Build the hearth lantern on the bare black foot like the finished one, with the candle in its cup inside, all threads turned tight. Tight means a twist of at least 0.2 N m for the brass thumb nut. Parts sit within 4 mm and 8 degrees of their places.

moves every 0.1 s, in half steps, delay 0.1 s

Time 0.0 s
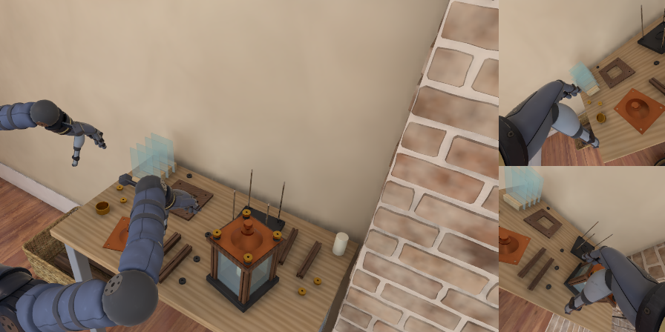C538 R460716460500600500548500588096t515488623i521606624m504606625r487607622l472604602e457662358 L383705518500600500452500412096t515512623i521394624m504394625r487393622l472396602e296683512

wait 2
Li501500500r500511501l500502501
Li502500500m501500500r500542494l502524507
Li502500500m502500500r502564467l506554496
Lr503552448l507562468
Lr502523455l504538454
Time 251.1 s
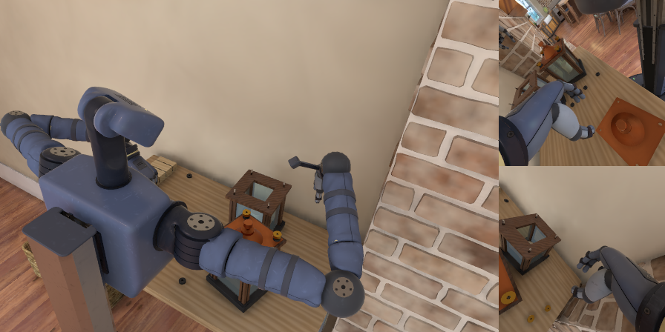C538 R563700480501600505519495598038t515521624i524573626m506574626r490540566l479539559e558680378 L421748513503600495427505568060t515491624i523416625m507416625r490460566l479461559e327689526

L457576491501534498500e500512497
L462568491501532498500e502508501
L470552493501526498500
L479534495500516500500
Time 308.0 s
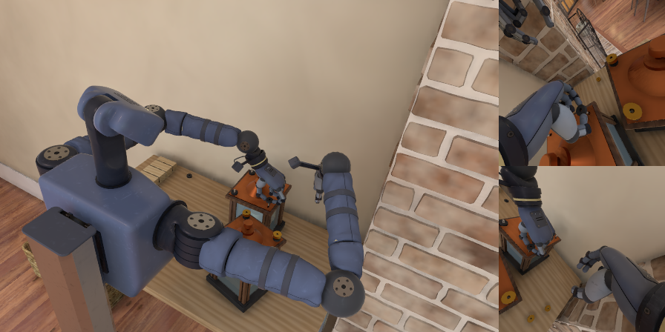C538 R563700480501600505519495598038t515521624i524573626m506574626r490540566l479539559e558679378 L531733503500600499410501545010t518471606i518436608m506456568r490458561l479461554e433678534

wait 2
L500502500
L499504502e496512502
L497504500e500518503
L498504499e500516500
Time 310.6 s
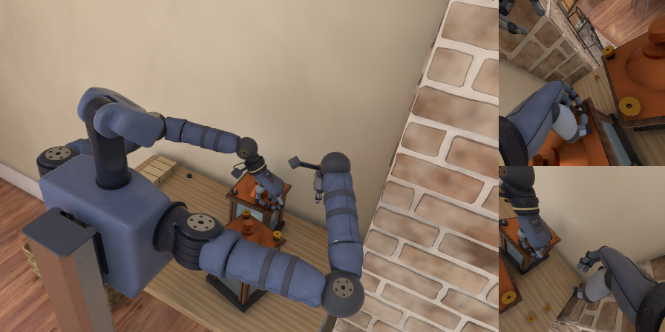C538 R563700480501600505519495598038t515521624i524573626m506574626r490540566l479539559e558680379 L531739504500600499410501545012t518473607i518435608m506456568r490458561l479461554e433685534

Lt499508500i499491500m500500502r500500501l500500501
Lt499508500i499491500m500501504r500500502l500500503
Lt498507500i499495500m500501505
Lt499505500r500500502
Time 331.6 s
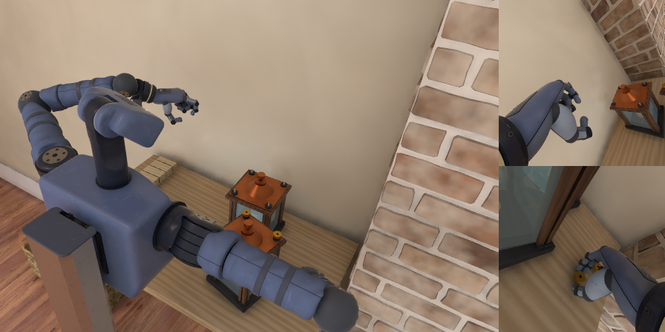C538 R562786456501600504524495597027t515525625i524567626m506567626r490540566l479539559e555685372 L460680541546588511415547478018t517476606i517430608m506456574r490460566l479461560e340674536

Rt500505500i500494500m500493499
Rt500501500i500498500m500498499
Rt501509498i499496499m500496498r500500499l500501500
Rt502517495i499493497m500493496r500500497l501501498
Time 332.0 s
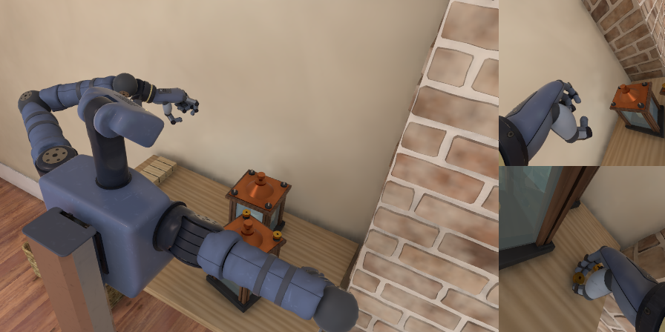C538 R562786456502600504524495597021t515526625i524562626m506563626r490540566l479539559e555685372 L460680541546588511415547478018t517476606i517430608m506456574r490460566l479461560e340674536

Rt502522492i498490496m500490495
Rt502521493r500500497l501501497
R500494500i498490497m499489496r500500497
R500482500t502521494l500500498
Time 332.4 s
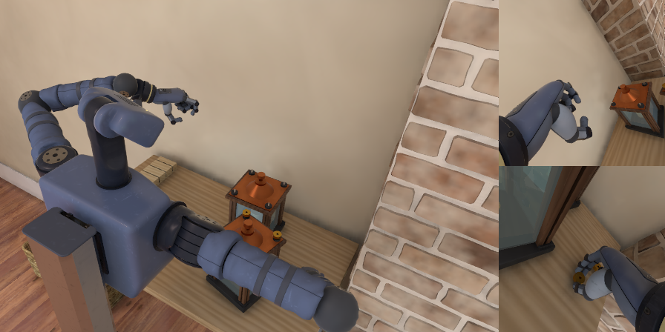C538 R562786456501600504524495597018t515529624i524561625m507562625r490541563l479540557e555685372 L460680541546588511415547478018t517476606i517430608m506456574r490460566l479461560e340674536

R500468500r500500497l500500498
R499458502
R500456500503500500500r500501497l500501498
R500464500
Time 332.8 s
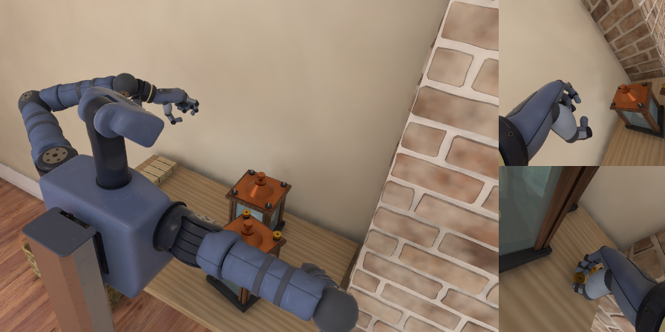C538 R562780456501600504524495597018t515529624i524561626m506562626r490541560l479540554e553682369 L460680541546588511415547478018t517476606i517430608m506456574r490460566l479461560e340674536

R500476500500500500500t501521493i498489496r500501498l500501498
hold
hold
Rr500501499l500501499
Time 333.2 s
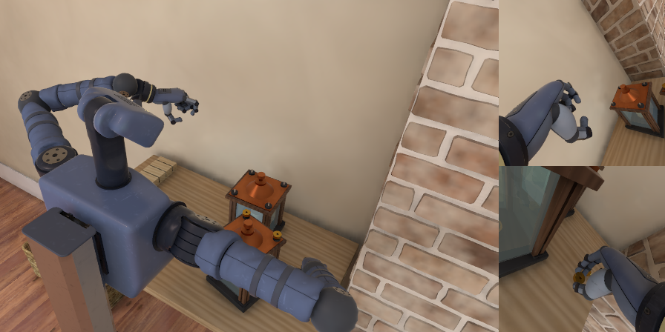C538 R562775456502600505524495597018t515529624i524561625m506562626r490542557l478541552e552680367 L460680541546588511415547478018t517476606i517430608m506456574r490460566l479461560e340674536

hold
Rl501499501
hold
hold
Rl501499501
Rl501498501
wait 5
R500490507500498500500
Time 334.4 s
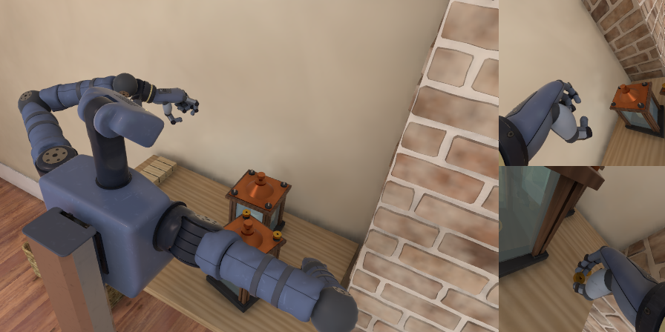C538 R562775456502600505524495597018t515529624i524561625m506562626r490542557l479539553e552680367 L460680541546588511415547478018t517476606i517430608m506456574r490460566l479461560e340674536

R498478516500496500500
R494460528500490500500
R491444538500484500500
R489428549498480499500
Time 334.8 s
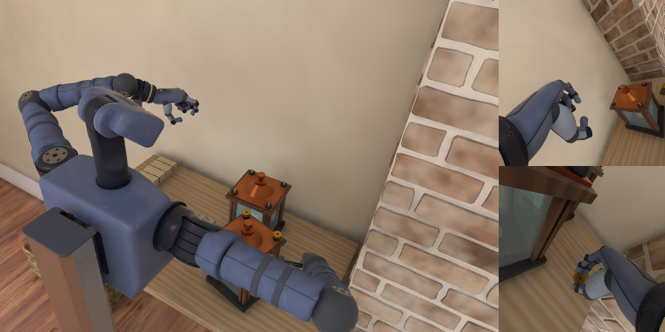C538 R561770460501600505520495598018t515529624i524561625m506562626r490542557l479539553e552679367 L460680541546588511415547478018t517476606i517430608m506456574r490460566l479461560e340674536

R487418558500478500500
R486416559500476500500
R486416559500476500500
R486416559500478500500
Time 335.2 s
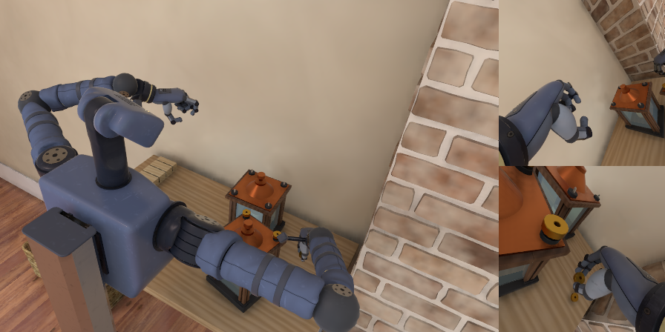C538 R559754471501600505504495600017t515529624i524561625m506562626r490542557l479539553e554680370 L460680541546588511415547478018t517476606i517430608m506456574r490460566l479461560e340674536

R488416560500478500500
R488416560500478500500
R488418560500478500500
R487428565498476499500
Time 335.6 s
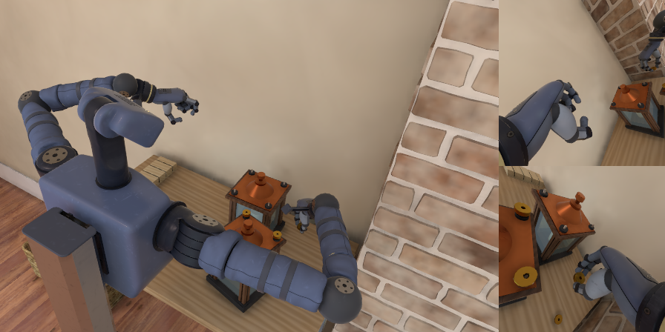C538 R556733486500600505484495599017t515529624i524561625m506562626r490542557l479539553e559686383 L460680541546588511415547478018t517476606i517430608m506456574r490460566l479461560e340674536

R484440573498476499500e523512587
R481460583500478500500e519510596
R479478592500478500500e512518606
R479492596500478500500e504520610
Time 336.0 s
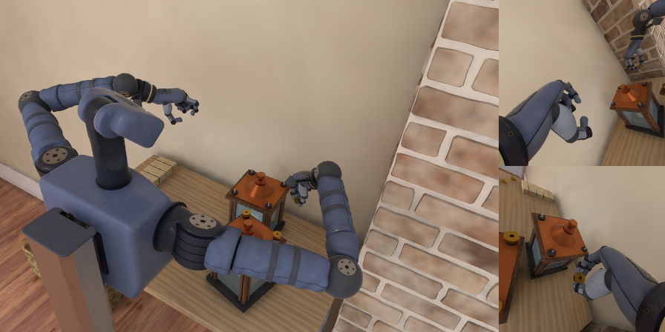C538 R552722503499600504467496594017t515529624i524561625m506562626r490542557l479539553e563690405 L460680541546588511415547478018t517476606i517430608m506456574r490460566l479461560e340674536

R477498598500478500500
R478504593501480498500
R480510587501482498500
R486518566501486498500 L498500499
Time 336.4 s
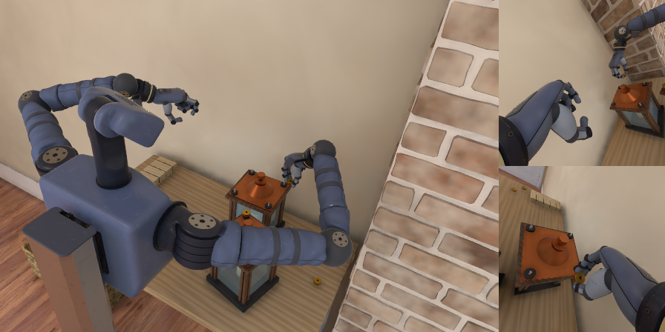C538 R548722521499600504454496589017t515529624i524561625m506562626r490542557l479539553e562692423 L460680541546588511415547478018t517476606i517430608m506456574r490460566l479461560e340674536

R491524543501490498500
R496524519500494500500
R499518504500498500500
R500510500
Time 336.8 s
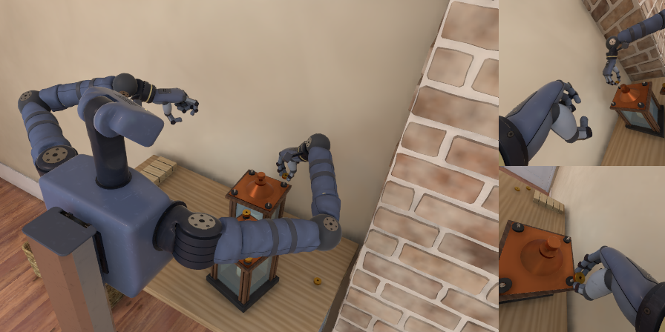C538 R546726532499600503446497584017t515529624i524561625m506562626r490542557l479539553e559695435 L459680541546588511415547478018t517476606i517430608m506456574r490460566l479461560e340674536

hold
hold
hold
hold
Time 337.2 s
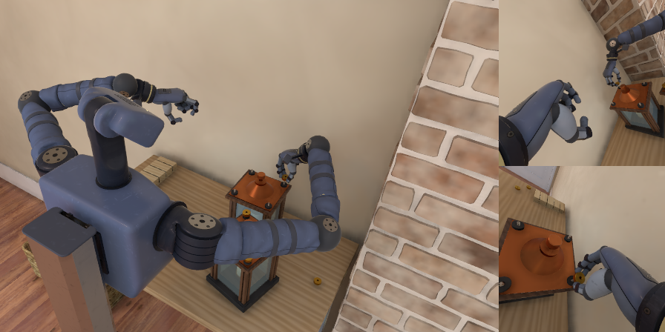C538 R546728532499600503446497584017t515529624i524561625m506562626r490542557l479539553e559695435 L460680541546588511415547478018t517476606i517430608m506456574r490460566l479461560e340674536

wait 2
R498500499
R498502499
R500504497
R500504497
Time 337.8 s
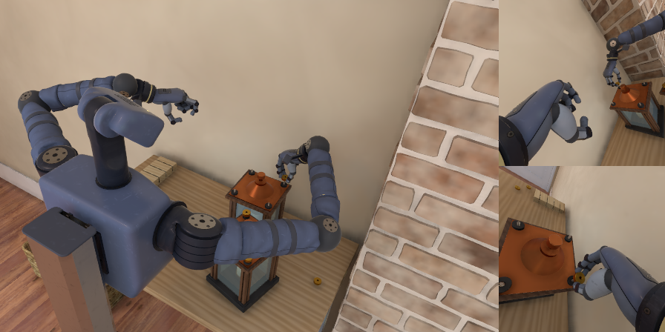C538 R546728532499600503446497584017t515529624i524561625m506562626r490542557l479539553e559695435 L460680541546588511415547478018t517476606i517430608m506456574r490460566l479461560e340674536

hold
R500502500
R500506500
R497508500
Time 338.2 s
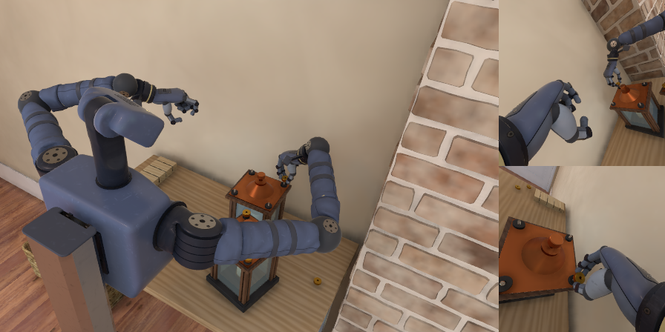C538 R546729532499600503446497584017t515529624i524561625m506562626r490542557l479539553e559696434 L460680541546588511415547478018t517476606i517430608m506456574r490460566l479461560e340674536

R498508499
R500508500
R500506500
R500504500
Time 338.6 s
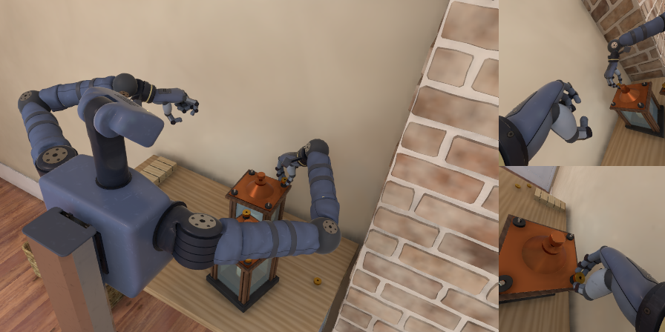C538 R545731532499600503446497584017t515529624i524561625m506562626r490542557l479539553e559697434 L460680541546588511415547478018t517476606i517430608m506456574r490460566l479461560e340674536

hold
hold
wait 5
R500500500500524500500
R500500500500552500500
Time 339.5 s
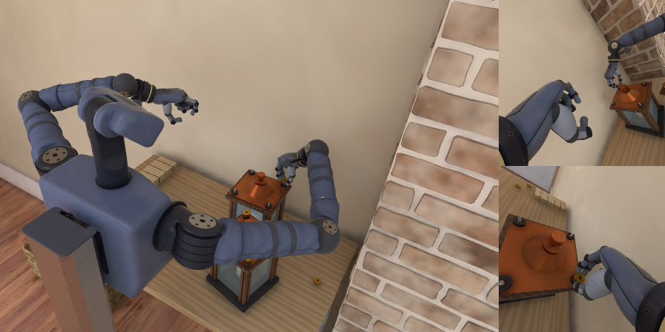C538 R545731532499600503448497586018t515529624i524561625m506562626r490542557l479539553e559697433 L460680541546588511415547478018t517476606i517430608m506456574r490460566l479461560e340674536

R498500499500570500500
R498500499500580500500
R500500500500586500500
R498500499500588500500
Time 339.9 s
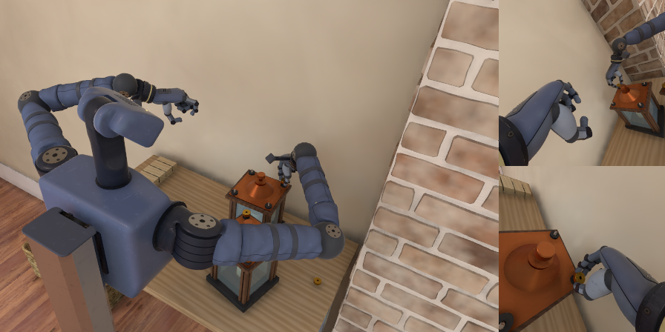C538 R545731532501600503500497600017t514529624i524561625m506563626r490542557l479539553e561695429 L460680541546588511415547478018t517476606i517430608m506456574r490460566l479461560e340674536

R498500499500592500500
R500502500500598500500
R500502500500600500500
R500500500500600500500
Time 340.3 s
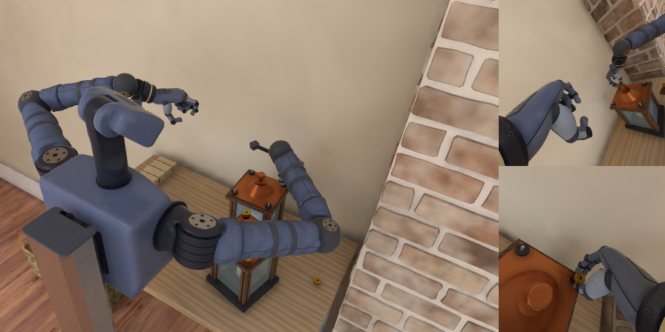C538 R546731532503600503565496576017t514529624i524561625m506563626r490542557l479539553e557697439 L460680541546588511415547478018t517476606i517430608m506456574r490460566l479461560e340674536

R500500500497590500500e462504579
R500500500497574500500
R498500499500550500500
R498500499500524500500
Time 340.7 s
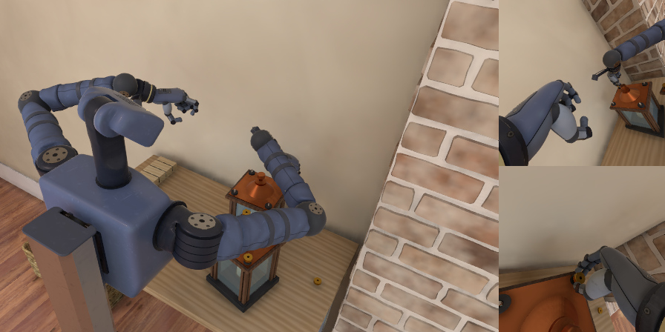C538 R546731532504600500597496525017t513529624i524560625m506563626r490542557l479539553e550698453 L459680542546588511415547478018t517476606i517430608m506456574r490460566l479461560e340674536

hold
hold
hold
R498500499500498500500t501511497i499495498m500494498
R500500497500492500500t500499500i500499500m500499500
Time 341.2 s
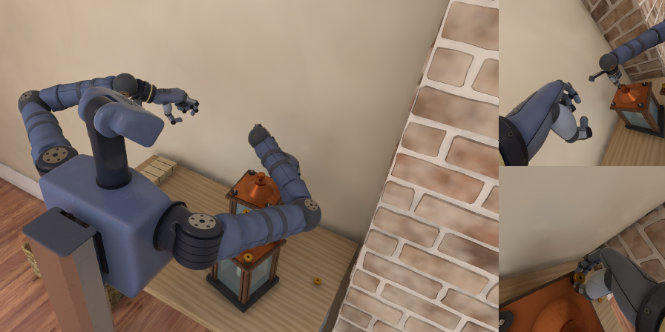C538 R546731532504600500598496519017t514529624i524560625m506563626r490542557l479539553e549698454 L460680541546588511415547478018t517476606i517430608m506456574r490460566l479461560e340674536

R500500497500472500500t500498500i500501500m500501500e517492477
R498500499499450502500t500497500i500502500m500503500
R498502499499424502500t499497500i500504500m500504500
R500502497502406501500t500494500i500509500m500508500r500499502l500500502
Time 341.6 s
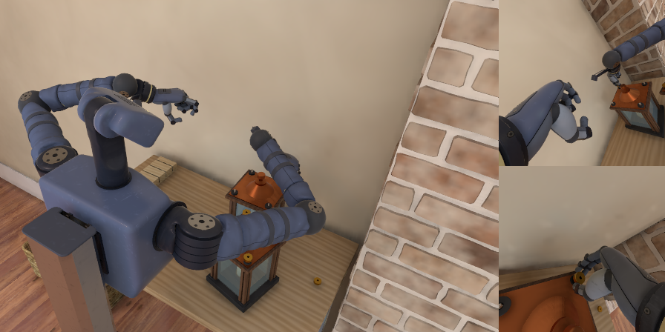C538 R546731532504600500592497538022t514527624i524563626m506565626r490542557l479539553e552697449 L459681541546588511415547478018t517476606i517430608m506456574r490460566l479461560e340674536

R501500496502400501500t501497500m500506499r500499504l500500503e536492415
R501498498502398501500i499505500m500503499
R500498500502402501500r500497504
R502500501502408501500r500498504l500500502e512488464
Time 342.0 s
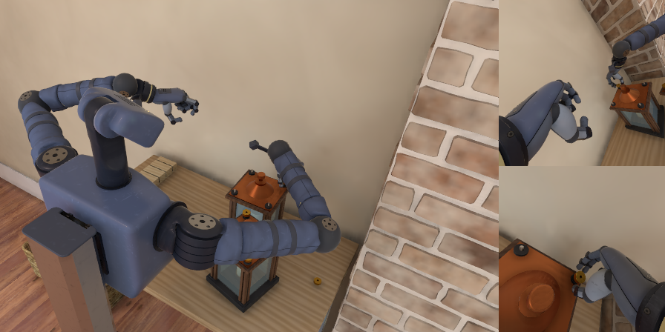C538 R545732532502600502543497590034t514523624i524571626m506572625r490541560l479539556e559696433 L460680541546588511415547478018t517476606i517430608m506456574r490460566l479461560e340674536

R503500500502412501500
R504498501500414503500l500500502
R503498500500412503500r500500502
R502498501502410501500l500500501
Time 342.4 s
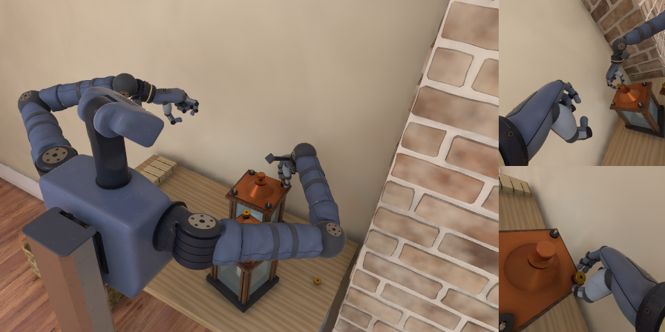C538 R546732532499600502469498595034t515523624i523571626m506571625r490539564l479539558e560695432 L460680541546588511415547478018t517476606i517430608m506456574r490460566l479461560e340674536

R502500501502406501500r500501501l500501501
R502502501502402501500r500501501
R502500501502402501500
R499498502502416501500e455468591
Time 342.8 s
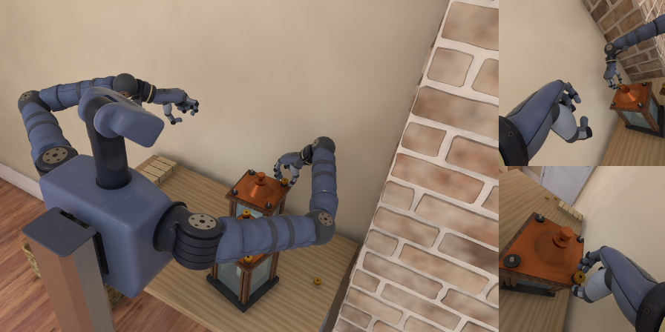C538 R546732532496600502415495552034t515523624i523571626m506571625r491540566l478539559e553695449 L460680541546588511415547478018t517476606i517430608m506456574r490460566l479461560e340674536

R499498502500436500500
R501498498501466498500
hold
hold
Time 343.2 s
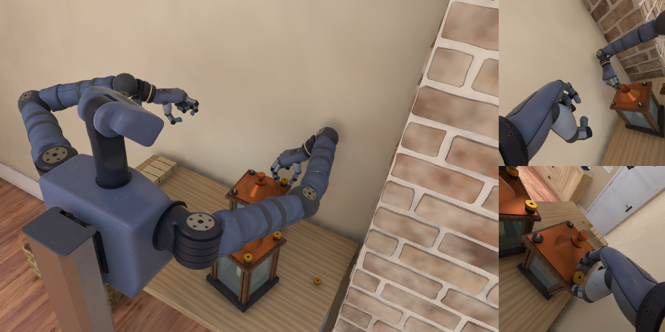C538 R545732532494600501401494516034t515523624i523571626m506571625r491540566l478539559e547691459 L459680542546588511415547478018t517476606i517430608m506456574r490460566l479461560e340674536

hold
hold
Rt500501500i500498500m500499500
Rt500505500i500494500m500495500
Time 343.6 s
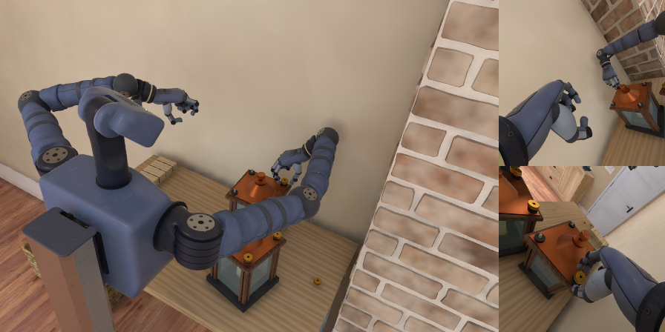C538 R546732532495600501401494516034t515523624i523571626m506571625r491540566l478539559e548691458 L460680541546588511415547478018t517476606i517430608m506456574r490460566l479461560e340674536

hold
R503500500500502500500t500505500i500494500m500495500
R502500501500506500500t500504500i500496500m500495500
R500500500500526500500t501506499i500496499m500497499
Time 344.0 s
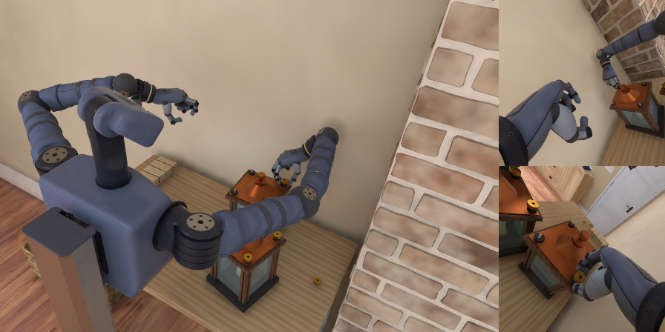C538 R546732532495600501402495517023t515528624i523566626m506566625r491540566l478539559e548691458 L460680541546588511415547478018t517476606i517430608m506456574r490460566l479461560e340674536

R498500499500550500500t502521493i499488496m500490496r500500498l501500498
R501502496500574500500t504535485i498482493m499485493r500500497e548518411
R498500496502592501500t504530488i498485495m500488495l501500497
R498500496502596501500t505527490i497484495m500488495r500500497
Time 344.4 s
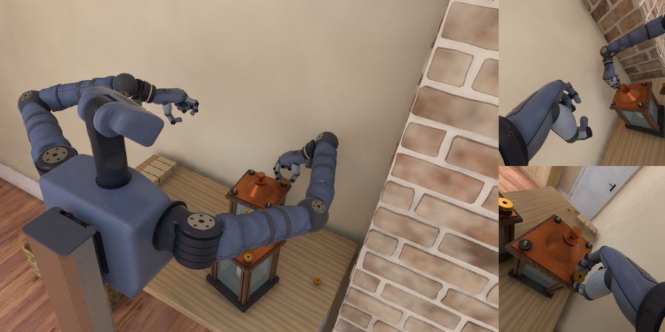C538 R546732532496600502413496549017t514531624i524563625m506563624r491540564l479539558e554694446 L460681541546588511415547478018t517476606i517430608m506456574r490460566l479461560e340674536

R497500498502592501500t506524491i497486495m500489495r500500497l500500498
R494500498500586500500t506521493i497487496m499490496l500500498
R494500498500584500500t505517494i498490496m499493497r499500497l500500498
R496500499502582501500t505514496i498491497m500494498l500501498
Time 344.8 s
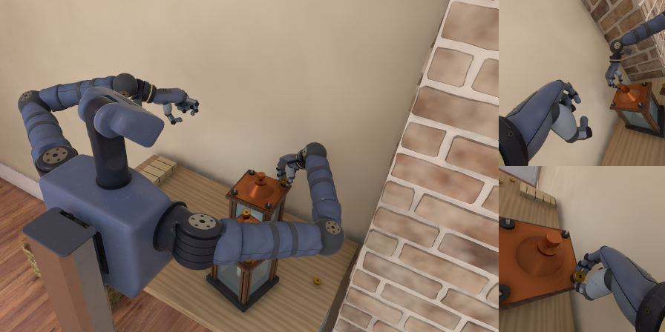C538 R546732532499600504465496593017t513531624i524563625m506563625r491540561l479540555e561694430 L460680541546588511415547478018t517476606i517430608m506456574r490460566l479461560e340674536

R496500499502584501500t505511497i498492498m500496499r500501497l500501498
R494500501500586500500t505512497m500495498l500501498
R494500501498592499500t505513497m500494498r500501498l500501498
R494500501498598499500r499501498
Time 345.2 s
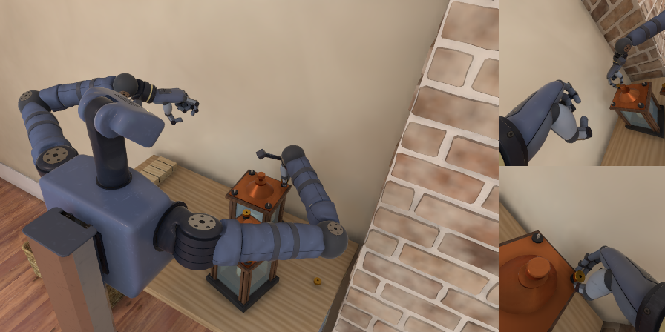C538 R546732531501600505527495596018t514530624i524564626m506563625r490541558l479541553e561693428 L460680541546588511415547478018t517476606i517430608m506456574r490460566l479461560e340674536

R495500504498602499500t505512497l500501499
R496500505498604499500t504511497r500502499e463504590
R496500505498592499500t504510497m500495498
R496500505498572499500t504510497i499492497m500496498
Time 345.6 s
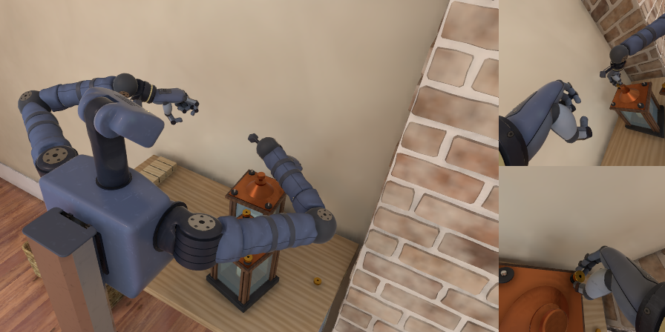C538 R546732531504600503585495552018t515530624i524564626m506563625r490542556l478542551e556694444 L460680541546588511415547478018t517476606i517430608m506456574r490460566l479461560e340674536

R498500503498544499500t504510498i499493498m500497499
Rt504511497i499493498m500496499
R498500503498504499500t505515496i499491498m500494498
Ri498490497
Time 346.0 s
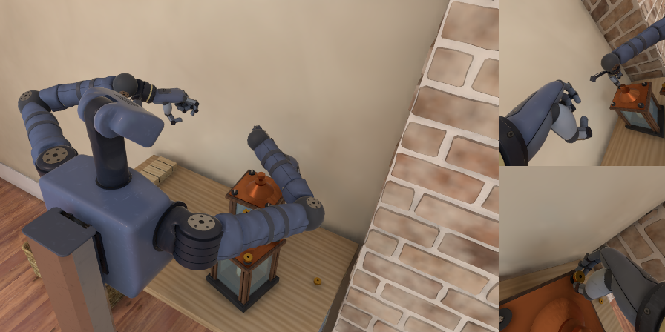C538 R546732532505600502598495520019t514530624i524564626m506563625r490543556l478542551e551695453 L460680541546588511415547478018t517476606i517430608m506456574r490460566l479461560e340674536

R498500503t504512497i499492498m500495498
Rt502505499i499497499m500498499
R498500503497496500500t500499500i500501500m500501500
R499500502497478500500t500498500i500502500m500502500
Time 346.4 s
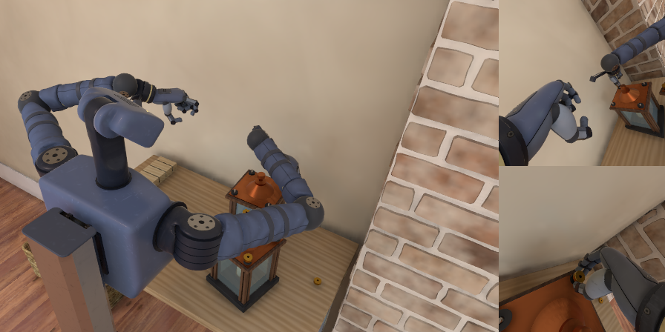C538 R545732532505600501598495519019t514530624i524564626m506563625r490543556l478542551e551695453 L460680541546588511415547478018t517476606i517430608m506456574r490460566l479461560e340674536

R499500502500454500500t500497500i500503500m500503500
R500502500500428500500t500496500i500504500m500504500e535494436
R500500497500408500500t501495500i500505500m500506500r500500503l501498502
R501498496500400500500r500499504l500499503
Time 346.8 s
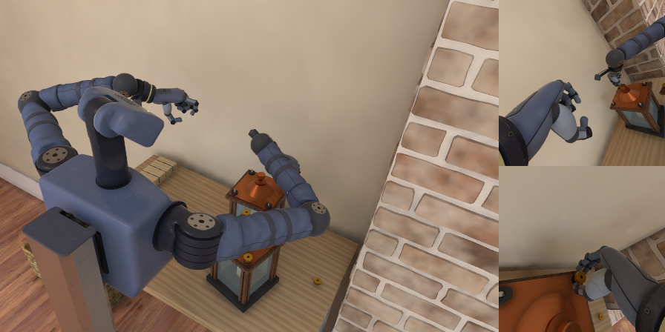C538 R545732532504600503582495557027t514526624i524568626m506568625r490543556l478542551e557694441 L459680541546588511415547478018t517476606i517430608m506456574r490460566l479461560e340674536

R502500497500398500500m500502500r500498507l501498506e527492423
R503500500500404500500i500500499
R504498501500412500500r499500503l500500503e512484464
R504500501502418501500r500500502l500500502
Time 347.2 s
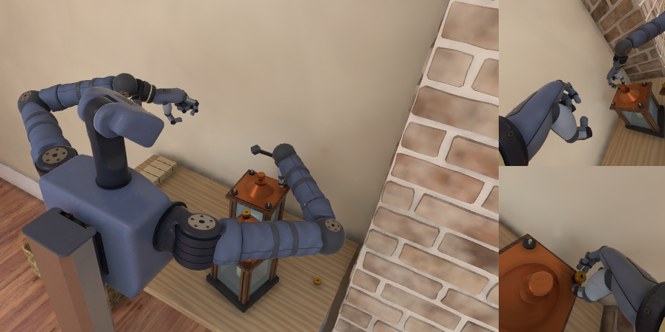C538 R545732532502600504530495595033t515523624i524571626m506571625r490541563l479540557e561693430 L460680541546588511415547478018t517476606i517430608m506456574r490460566l479461560e340674536

R504498501502420501500r500500502l500500502
R504500501500418500500
R504500501500414500500
R502500501500412500500r500499501
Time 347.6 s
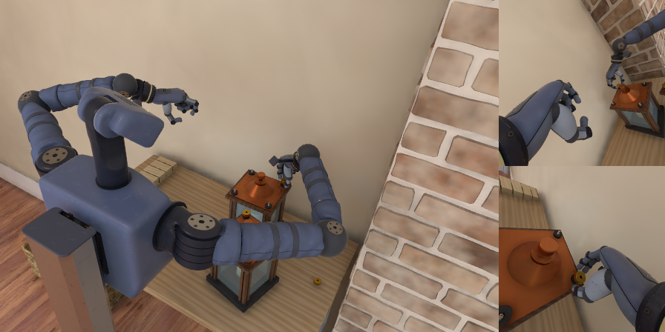C538 R546732532499600504469495595033t515523624i524570625m506571625r490541565l478540559e561693429 L460680541546588511415547478018t517476606i517430608m506456574r490460566l479461560e340674536

R500500503500408500500
R500500503500402500500
R499500502500406500500e454476603
R499498502501422498500
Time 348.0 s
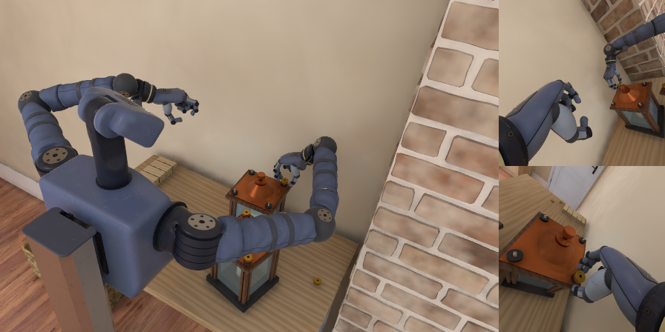C538 R546732532495600502411494546033t515523624i524571625m506571625r490540566l479540559e553693450 L460680541546588511415547478018t517476606i517430608m506456574r490460566l479461560e340674536

R500496500501448498500
R501498498498476499500
R501500498
hold
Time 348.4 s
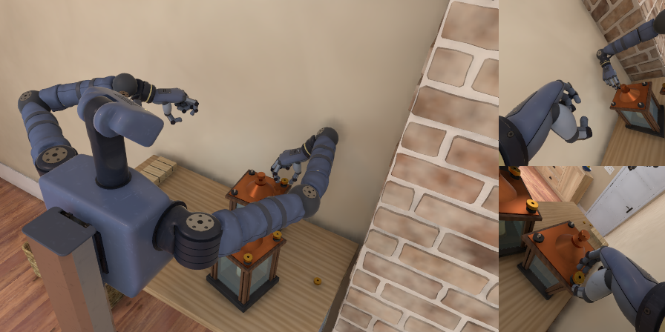C538 R546732532494600501401494515033t515523624i524571625m506571625r490540566l479540559e547690459 L459680541546588511415547478018t517476606i517430608m506456574r490460566l479461560e340674536

hold
hold
R500500500500502500500t500504500i500497500m500496500
Rt500505500i500496500m500495500
